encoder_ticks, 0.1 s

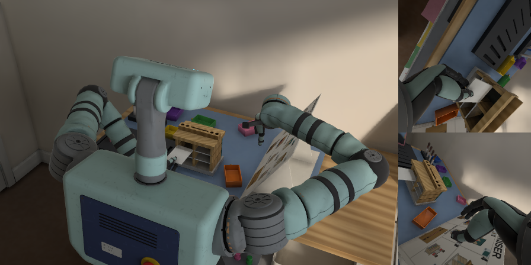R joints 86 59 -66 110 84 -75 72, 541 -92 1041, 8 4 -100, 90 42 9, 40, tips 13 13 105, 18 66 106, 3 66 105. L joints 88 51 -124 124 24 -94 -25, 494 190 875, 99 -9 11, -12 -9 99, 0, tips 13 -33 105, 18 -45 105, 4 -44 105. Torso joints 245. Base. Camera -504 -352 1799, 75 33 -58, 42 -91 2
3028,2720,1297,3301,3000,1199,2870,40,13,13,105,18,66,106,3,66,105,3047,2623,636,3456,2321,980,1764,0,13,-33,105,18,-45,105,4,-44,105,245,0,0,2048

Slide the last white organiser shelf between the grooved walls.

3028,2720,1298,3301,3000,1199,2870,41,13,13,105,18,66,105,4,67,105,3047,2615,647,3447,2342,975,1765,0,14,-44,101,17,-39,102,4,-40,103,245,0,0,2048
